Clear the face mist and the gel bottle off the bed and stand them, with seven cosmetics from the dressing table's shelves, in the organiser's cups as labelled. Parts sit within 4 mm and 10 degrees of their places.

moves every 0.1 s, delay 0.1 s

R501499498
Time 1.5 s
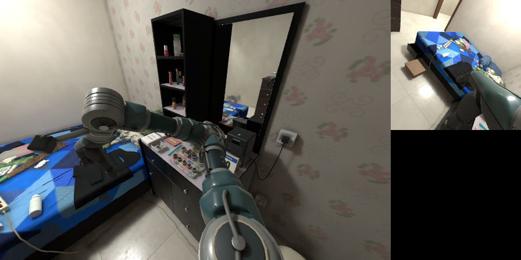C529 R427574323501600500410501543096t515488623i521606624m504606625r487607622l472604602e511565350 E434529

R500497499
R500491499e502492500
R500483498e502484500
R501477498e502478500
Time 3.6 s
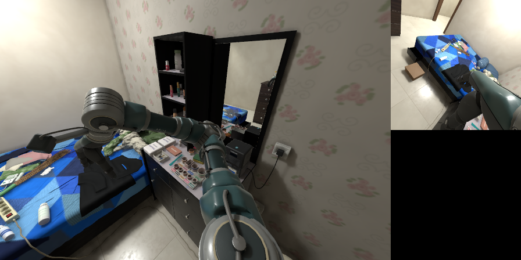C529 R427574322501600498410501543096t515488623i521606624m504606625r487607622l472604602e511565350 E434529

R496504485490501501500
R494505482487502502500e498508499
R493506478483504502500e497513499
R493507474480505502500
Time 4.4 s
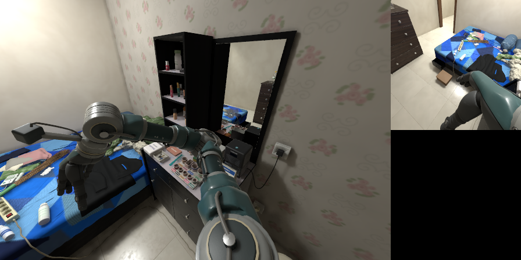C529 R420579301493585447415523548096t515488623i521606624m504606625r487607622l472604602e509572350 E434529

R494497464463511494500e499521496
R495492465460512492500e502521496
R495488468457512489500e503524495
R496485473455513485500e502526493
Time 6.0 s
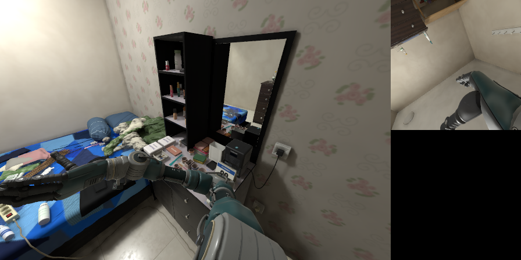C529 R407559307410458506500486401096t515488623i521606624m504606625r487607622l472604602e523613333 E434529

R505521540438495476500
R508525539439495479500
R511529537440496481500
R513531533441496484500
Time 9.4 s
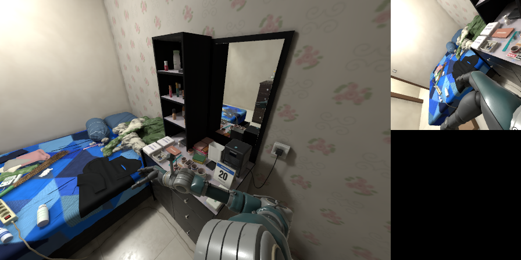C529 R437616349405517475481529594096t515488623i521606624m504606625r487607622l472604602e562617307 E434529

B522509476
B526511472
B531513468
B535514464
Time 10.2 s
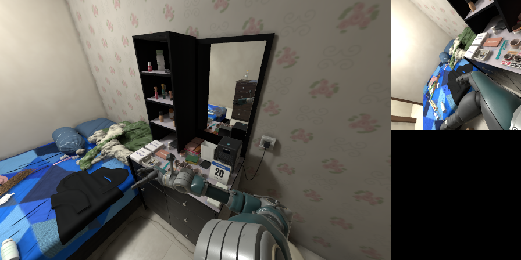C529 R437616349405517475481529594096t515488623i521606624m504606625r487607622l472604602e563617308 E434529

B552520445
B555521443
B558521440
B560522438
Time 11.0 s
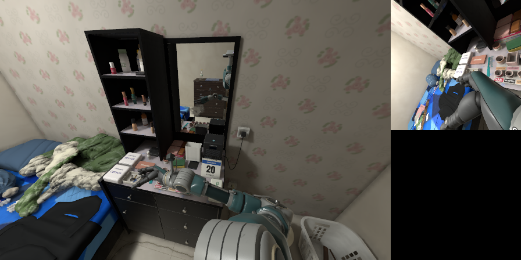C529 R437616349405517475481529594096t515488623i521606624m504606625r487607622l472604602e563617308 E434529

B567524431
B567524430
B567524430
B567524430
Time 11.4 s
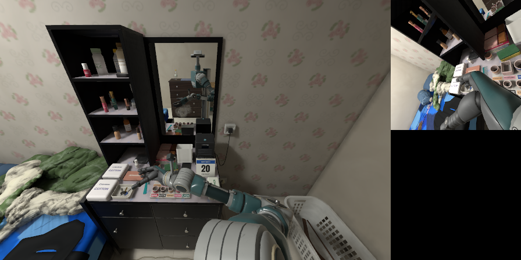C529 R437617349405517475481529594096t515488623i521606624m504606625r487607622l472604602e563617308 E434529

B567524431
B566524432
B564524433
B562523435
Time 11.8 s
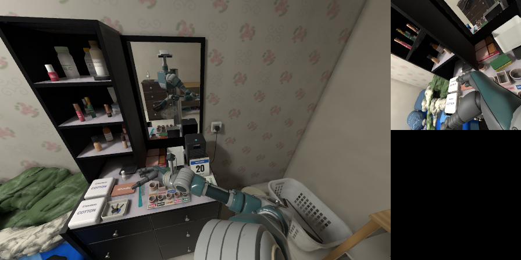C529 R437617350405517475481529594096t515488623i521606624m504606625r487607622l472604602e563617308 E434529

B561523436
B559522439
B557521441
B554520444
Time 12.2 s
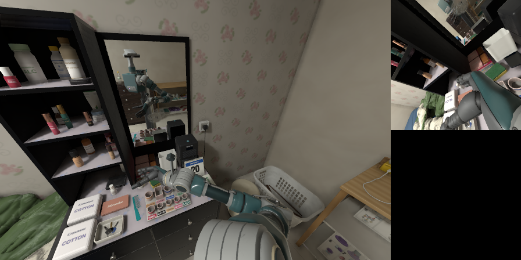C529 R437617349405517475481529594096t515488623i521606624m504606625r487607622l472604602e563617308 E434529

B551519447
B547518450
B544517453
B540516457
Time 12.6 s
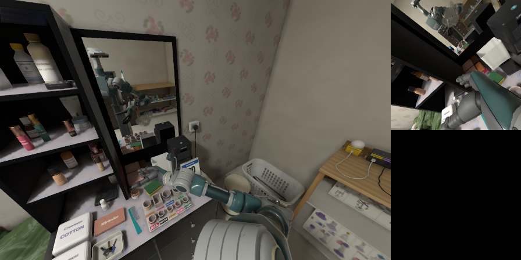C529 R437617349405517475481529594096t515488623i521606624m504606625r487607622l472604602e563616308 E434529

B537515461
B533514466
B529512470
B524510474
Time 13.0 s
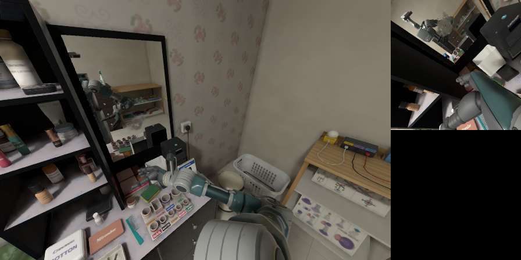C529 R437617349405517475481529594096t515488623i521606624m504606625r487607622l472604602e563617308 E434529

B520508478
B516507483
B511505488
B506503493
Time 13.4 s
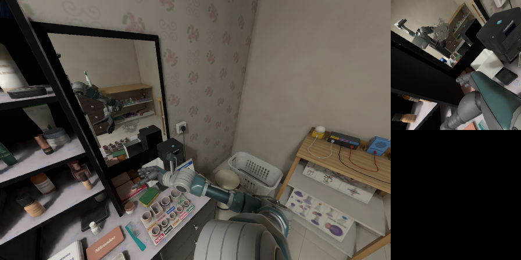C529 R437617349405517475481529594096t515488623i521606624m504606625r487607622l472604602e563616307 E434529

hold
hold
hold
hold
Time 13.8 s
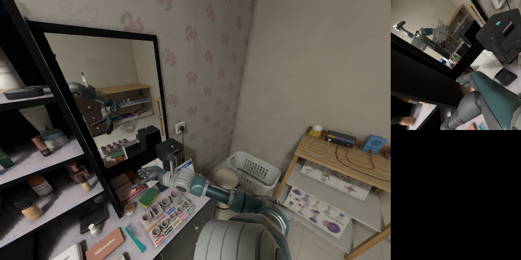C529 R437617349405517475481529594096t515488623i521606624m504606625r487607622l472604602e563617307 E434529

hold
E509501
E533503
E567506
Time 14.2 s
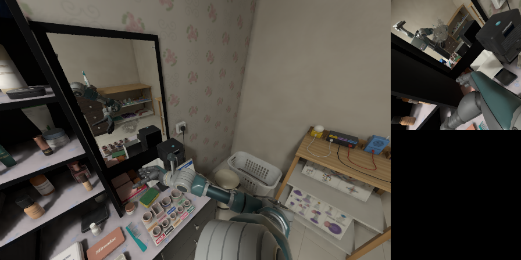C530 R439616350404517477483529594096t515488623i521606624m504606625r487607622l472604602e564617306 E435529

E599509
E622512
E631513
E624512
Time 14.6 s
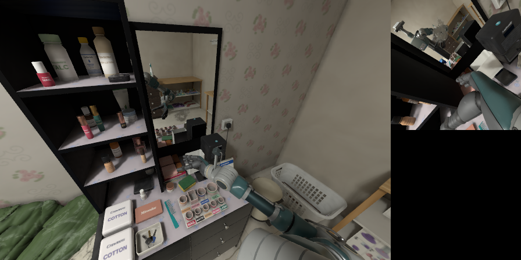C532 R494616364403517518523529593096t515488623i521606624m504606625r487607622l472604602e590616272 E459532

E602509
E567506
hold
hold
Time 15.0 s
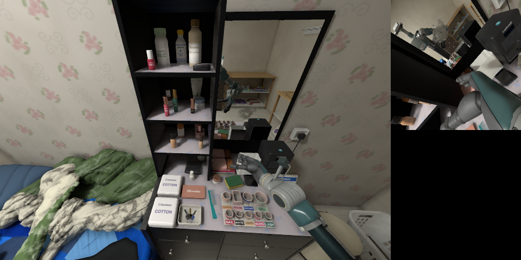C534 R550615354419517556558529576096t515488623i521606624m504606625r487607622l472604602e600615231 E483534

hold
hold
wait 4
Ri501500500r500487501l500497502
Ri502500500m501500500r500460494l502476507
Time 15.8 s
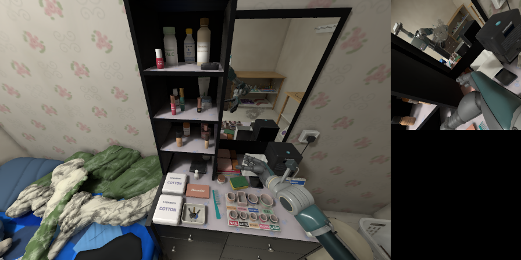C534 R553615352420517558560529574096t515488623i521606624m504606625r487607622l472604602e600615228 E485534

Rm502500500r502439468l506444494
Ri502500500m502500500r503448451l507438465
Rr502474452l505460454
Rr501494473l502489463
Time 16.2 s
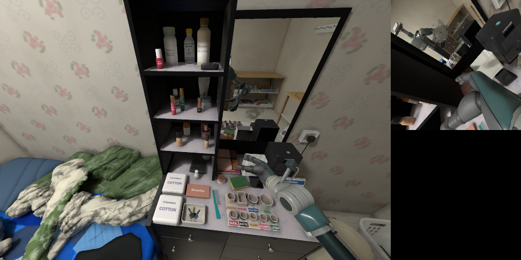C534 R553615352420517558560529574096t515488623i523605624m506606625r490542584l478541586e600615228 E485534

Rr500500490l500500487
Rt500501500i500497501m500499500r500500497l500501494
R492499500501501499500t500506501i500490501m500493500
R483497502501503498500t500511501i500485501m500488500
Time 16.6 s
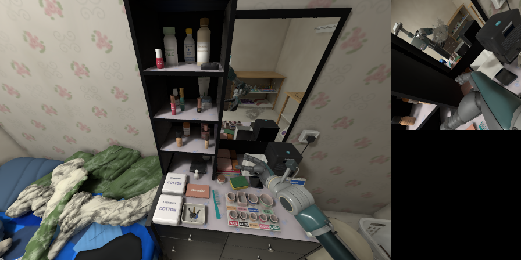C534 R553615352421517558561529574096t515488623i524604625m506606625r490540566l478538561e600615228 E485534

R474495504501504498500t500515501i500488500m500488500
R468494505502505497500t500513501i500490500m500488500
R466494505502506497500t500512500i500489500m500488500
R466494505502506497500t500512500i500488500m500488500
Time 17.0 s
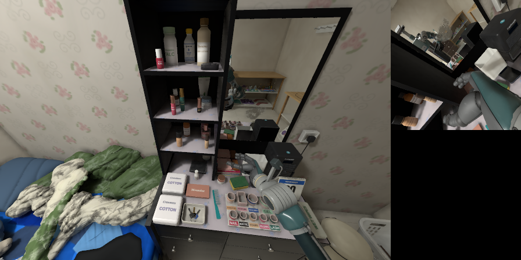C534 R542613355425519564566525571070t515504625i524588626m506591625r490540566l478539559e589627233 E485534

R466494504502506497500t500511500i500491500m500488500e461524517
R466494504502505497500t500506500i500498500m500497500
R466494505502505496500t500498500i500499500m500499500
R466494505502506496500t500502500i500499500m500498500
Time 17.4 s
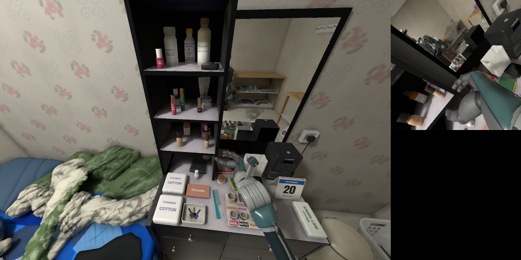C534 R528611358432520570573520565049t515515625i524578626m506580625r490540566l478539559e571638241 E485534

R466494504502506497500t501511499i499493499m500493499r500500499l501501499
R466494504501505497500t500500499i500499500m500499500l501500500e464507515
R466495505501505496500t499500500m500499500r500501500e479502521
R467495505501506496500t499496500r500500501e488499525
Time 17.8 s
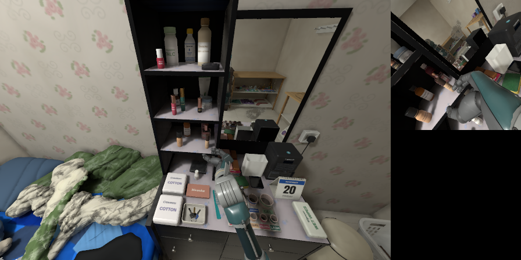C534 R513608360439522576579514559042t515519624i523575625m506577625r490540565l479539559e553644248 E485534

R467494504501506497500e490497528
R466493504502505497500e491495530
R466494505502505496500e490494532
R466494505501505496500e489492534
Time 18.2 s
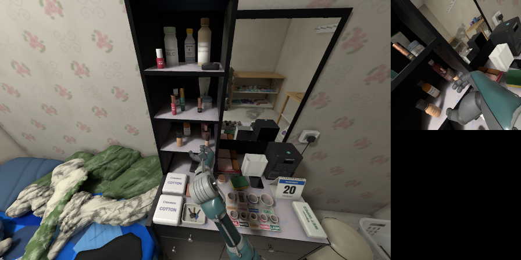C534 R499606363447523582585508552045t515517624i524577626m506577625r490540566l479539559e547643259 E485534

R466494504500505497500e487489536
R466494504501505497500e486487536
R467494506501505496500e485484536
R469494508500505496500e485482536
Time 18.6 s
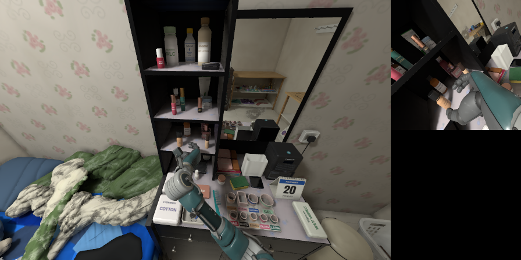C534 R485604366456525586589503545045t515517624i524577626m506577625r490540566l479539559e542638274 E485534

R479496510500504497500e489485527
R492498512e495491515
R499499509
hold
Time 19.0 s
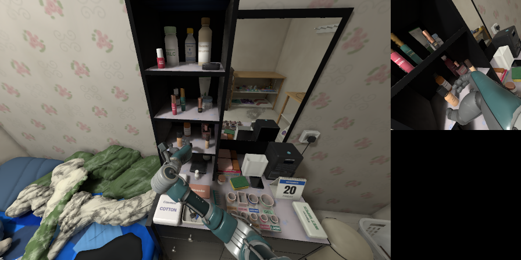C534 R479603371461526588591500541045t515517624i524577626m506577625r490540566l479539560e537632286 E485534

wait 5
R500499498
hold
hold
R501500507
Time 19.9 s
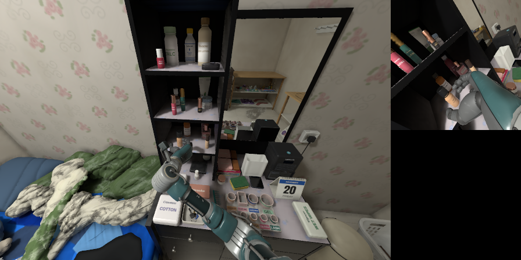C534 R479603372461526588591500541045t515517624i524577626m506577625r490540566l479539559e537632286 E485534

R502500516
R502499521
R500499522
R499499522e498491512
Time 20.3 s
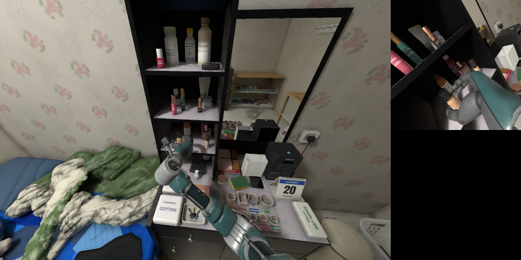C534 R480603379461526588591500541045t515517624i524577626m506577625r490540566l479539559e537631288 E485534

R497499522e497490513
R496499520
R494499515
R496499508
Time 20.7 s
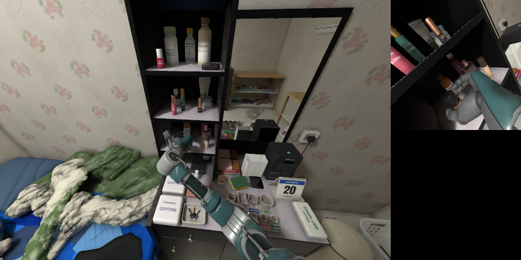C534 R479603389461526588591500541045t515517624i524577626m506577625r490540566l479539560e535627293 E485534

hold
hold
hold
Rt500503500i500497500m500497500
Rt500505500i500494500m500495500
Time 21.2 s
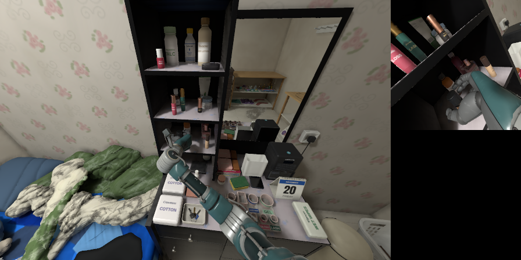C534 R478603390461526588591500541045t515517624i524577626m506577625r490540566l479539559e534626294 E485534

Rt500505500
Rt500504500i500494500m500495500
Rt500504500i500494500m500495500
Ri500494500m500495500
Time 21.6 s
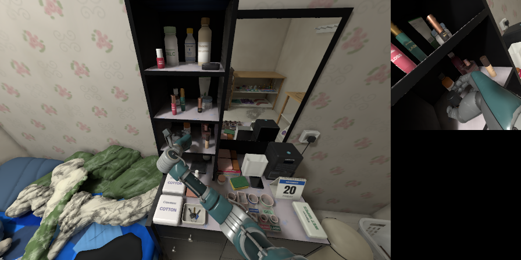C534 R478603390461526588591500541033t515522624i524570626m506571625r490540566l479539559e534626294 E485534

Rt500504500i500494500m500495500
Rt500504500i500494500m500495500
Rt500504500i500494500m500495500
Rt500501500i500498499m501500500
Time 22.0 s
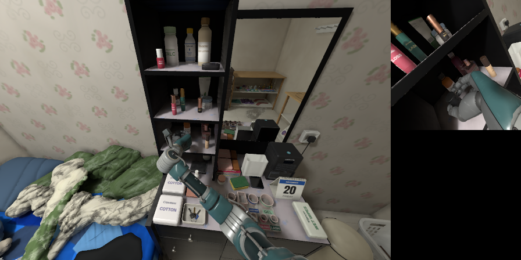C534 R478603390461526588591500541025t515525624i524564626m506565626r490540566l479539559e534626294 E485534

Rt501506499i499497499m500498499r500500499
Rt501512497i499495498m500497498r500500497l500500498
Rt501514497i499493498m500495498l501500497
Rt501513497m500495498r500500497
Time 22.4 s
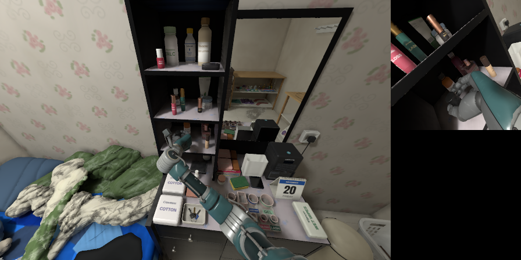C534 R478603390461526588591500541023t515526624i524563626m506565625r490540565l479539558e534626294 E485534

Rt501513497i499492498m500493498r500500497l501501497
Rr500500497
Rr500500497l500500498
Rm499494498r500500497l500500498
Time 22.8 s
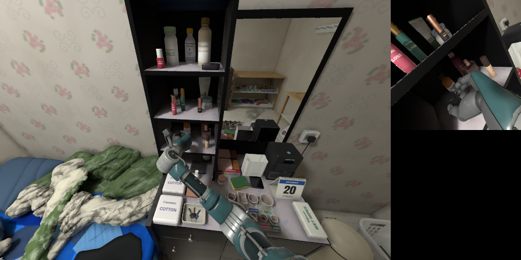C534 R478603390461526588591500541022t515526624i524562626m507564625r490540561l479540555e534626294 E485534

R499496498502500500500
R499494497504500501500t502514497r500501497l500501498
R502495489
R505497479
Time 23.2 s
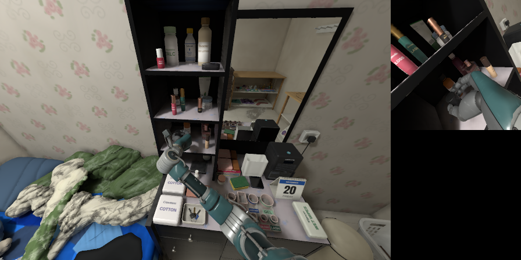C534 R478602389460523589591500541022t515526624i524562626m506564625r490540558l479540553e534627294 E485534

R503498469r500501499l500501499e508509489
R499499464e506510487
R493500463e500510487
R489501464r499501499l500501499e496509487
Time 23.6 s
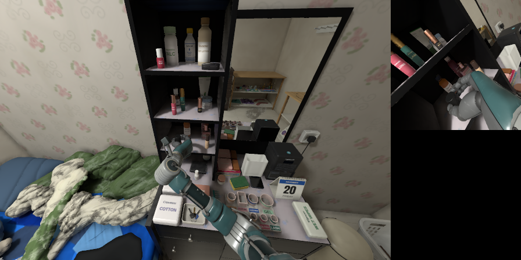C534 R479601376460523589591500541022t515526624i524562626m506564625r490541557l478541552e537630289 E485534

R493504468e499508486
R502508472e507509484
R519517477e525511480
R535526481e543510476
